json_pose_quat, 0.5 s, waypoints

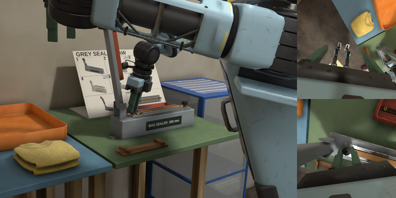R 392 -407 101, 21 -5 -98, -29 -96 -1, 25. L 495 20 380, 0 0 -100, 0 -100 0, 110. Base. Camera 177 869 441, 12 -97 -23, -99 -13 4
{"right": {"position": [0.392, -0.407, 0.101], "rotation": [0.011, 0.984, -0.144, 0.107], "gripper": 0.025}, "left": {"position": [0.495, 0.020, 0.380], "rotation": [0.000, -1.000, 0.000, 0.000], "gripper": 0.110}, "base": [0.000, 0.000, 0.000]}

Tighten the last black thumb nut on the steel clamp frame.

{"right": {"position": [0.393, -0.409, 0.101], "rotation": [-0.029, 0.969, 0.221, 0.105], "gripper": 0.040}, "left": {"position": [0.496, 0.020, 0.380]}}
